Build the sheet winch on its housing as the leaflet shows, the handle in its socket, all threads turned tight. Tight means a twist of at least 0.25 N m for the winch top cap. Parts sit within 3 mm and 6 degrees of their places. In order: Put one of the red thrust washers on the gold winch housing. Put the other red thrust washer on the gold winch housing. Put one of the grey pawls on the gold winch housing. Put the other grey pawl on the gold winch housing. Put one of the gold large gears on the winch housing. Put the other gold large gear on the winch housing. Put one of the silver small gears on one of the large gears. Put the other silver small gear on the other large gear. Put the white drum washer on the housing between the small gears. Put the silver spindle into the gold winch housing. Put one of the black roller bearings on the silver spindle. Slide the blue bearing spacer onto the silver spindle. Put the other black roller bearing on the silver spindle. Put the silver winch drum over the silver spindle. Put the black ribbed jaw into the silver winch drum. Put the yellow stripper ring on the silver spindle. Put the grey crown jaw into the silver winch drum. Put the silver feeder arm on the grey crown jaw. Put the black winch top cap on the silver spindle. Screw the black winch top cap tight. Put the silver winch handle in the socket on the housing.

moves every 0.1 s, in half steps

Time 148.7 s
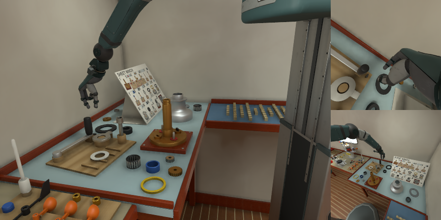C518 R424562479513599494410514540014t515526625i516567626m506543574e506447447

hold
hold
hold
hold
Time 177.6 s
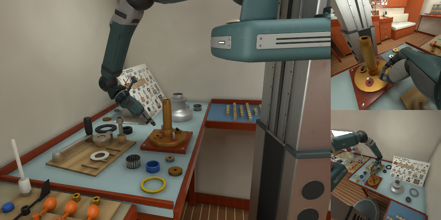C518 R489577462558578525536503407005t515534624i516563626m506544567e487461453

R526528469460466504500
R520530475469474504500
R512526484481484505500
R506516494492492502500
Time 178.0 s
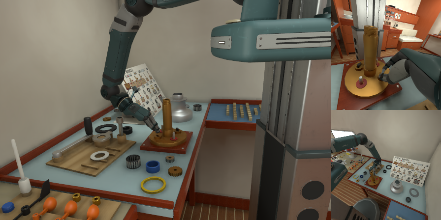C518 R492583457552584518551486415005t515534624i516563626m506544567e486466451

R504506498497498501500
hold
R500498500
hold
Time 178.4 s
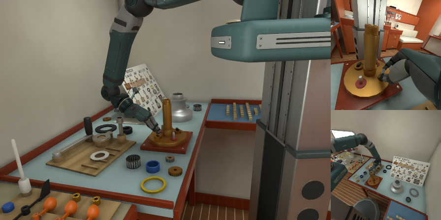C518 R492583457552584518552486415005t515534624i516563626m506544567e486467451

hold
R503504495500498500500t501508498i501489497m500501499
R506506490499498502500t501510498i502488496m500501498
R505508491m500500497
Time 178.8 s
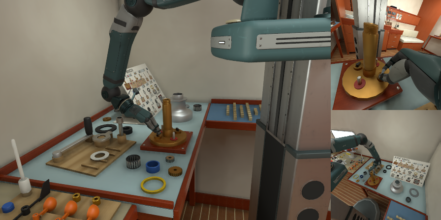C518 R493584455551584518553486416005t515533624i516562625m506545565e485467450

R501508498m500500497
R499508502t501511497i501490497
R497504505
R497500505
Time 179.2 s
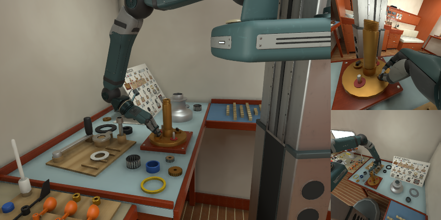C518 R493585456551584518552486416005t515533625i516562625m506544563e486468450

R497500505
R497502505503502502500
R498502503506502506500
R502500501508502510500
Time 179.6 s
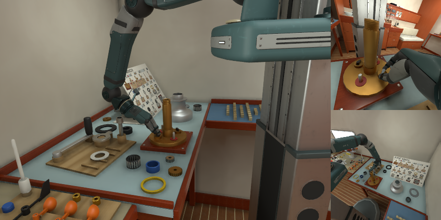C518 R492585457549585519552489415005t515534624i516563625m506544563e486468451

R503500499512504515500
R503500499512504515500
R501498498510504514500
hold
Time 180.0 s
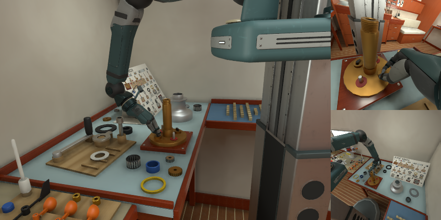C518 R493585456542587525550501413005t515534624i516563625m506544563e486461451

R500500500
hold
hold
Rt501507498i501491497
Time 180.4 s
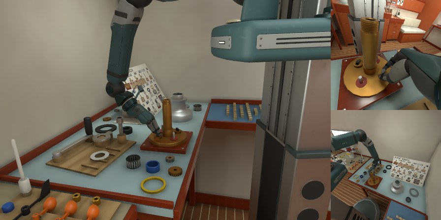C518 R493585456542587525550501413005t515534624i516563625m506544563e486460451

Rt500502499i500497499
Rt500499500i500501500
Rt500497500i500503500
Rt500495500i500504500
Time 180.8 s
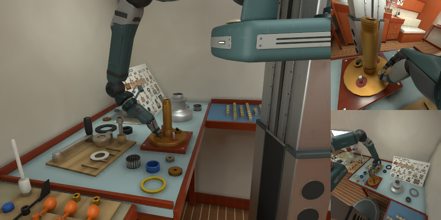C518 R493585457541587525550501413008t515532624i515566625m506544563e486460451

hold
Rt500496500i500501500m500500501
Ri500499500m500499504
R500496500502500501500m500499507
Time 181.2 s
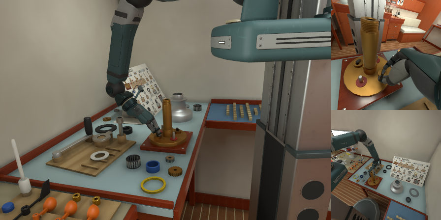C518 R493585457541587525550501413013t515528624i515567625m506544565e486460451

R501482498503502502500m500499507
R501468494509504505500t501493500i500505500m500498504
R506462487519508514500t501483500i500516500m500499503
R509462477531514526500m500500502
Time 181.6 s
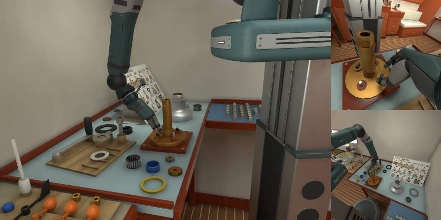C518 R493579455536587532545514412028t515517625i515577626m506542572e486451449

R511470467537520535500m500502503
R512480458540524539500
R512490451536526541500
R513494445532526543500
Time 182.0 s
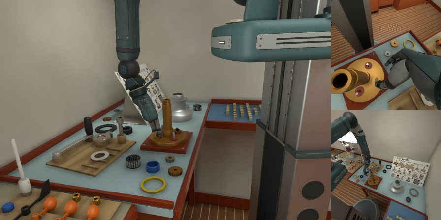C518 R495575446519583552521548415038t515511624i515583625m506544574e488433440

R516498437527526545500
R515502430522528549500
R517508423515528552500
R518514417507526554500
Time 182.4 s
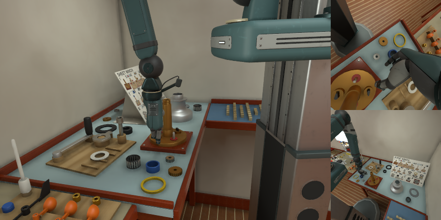C518 R498576431502580561485560422038t516511624i515583625m506544574e486428426

R518520417497524555500
R517524419490522555500
R518526424482522555500
R519526432476520554500
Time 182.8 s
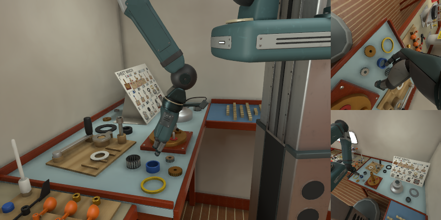C518 R500580415481581555452541423038t516511624i515583625m506544574e479444409

R517528442470518552500
R516528451470514549500
R513526463471512543500
R510522476476508535500
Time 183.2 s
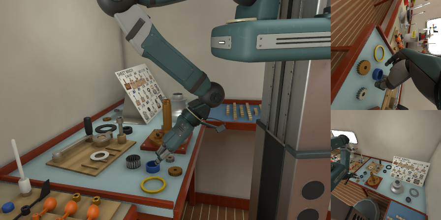C518 R502585406460582541436507424038t516511624i515583625m506544574e478472398

R506514487486504519500
hold
hold
hold
B499500500
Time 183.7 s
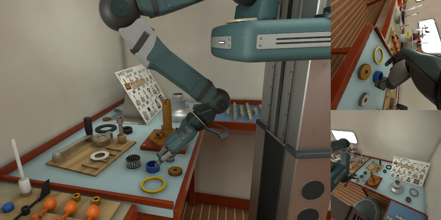C518 R503586404456581538435500424038t516511624i515583625m506544574e480480396

B492500500
B482500500
B477500500
B483500500
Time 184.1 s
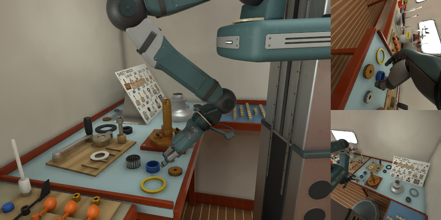C518 R509586405456581538435500424038t516511624i515583625m506544574e485480396

hold
hold
hold
hold
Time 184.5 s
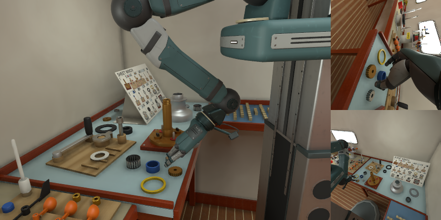C518 R510587405456581538435500424038t516511624i515583625m506544574e487480396

hold
hold
R497502501
R499514502
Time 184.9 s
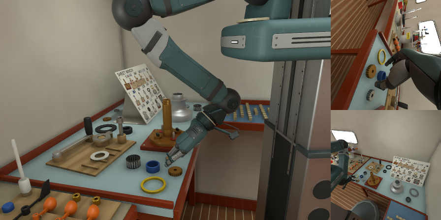C518 R510587405456581539435500424038t516511624i515583625m506544574e487480396

R501528503
R501536503500502500500
R499536502
R500530500
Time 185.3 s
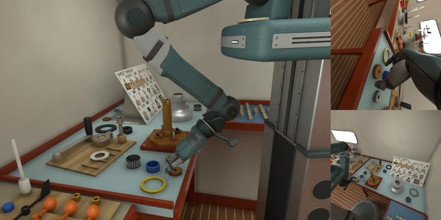C518 R510593405456581539434500425038t516511624i515583625m506544574e488485397

R500524500
R500514500
R500506500
hold
Rt500506500i500495500
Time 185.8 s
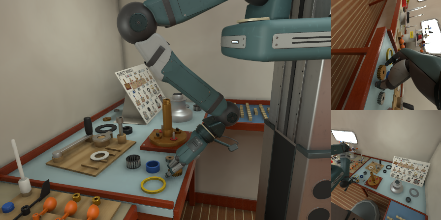C518 R510596405456581539434500425038t515511624i515583625m506544574e489488397

hold
Ri500495500
Rt501504500i501495500
Ri501495500
Rt501504500i501495500
Rt501504500i500495500
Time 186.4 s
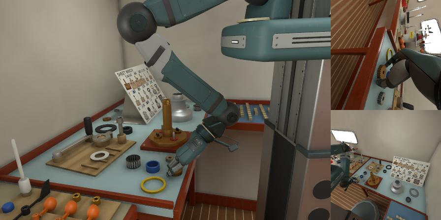C518 R510596405456581539434500425028t515517624i515577625m506544574e489488397

Rt501504500i500495500
Rt500499500i500495500
Rt501502500i501497500
Rt501506499i501493499m500500498
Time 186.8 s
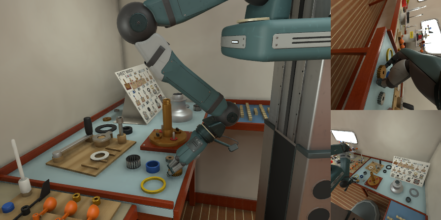C518 R510596405456581539434500425026t514518624i515574626m507544574e489488397

Rt501511498i501490498m500500497
Rm500500497
Rt501511498i501489498m500500497
Ri502489498m500500497
Rm500500497
Rt501510499m500500497
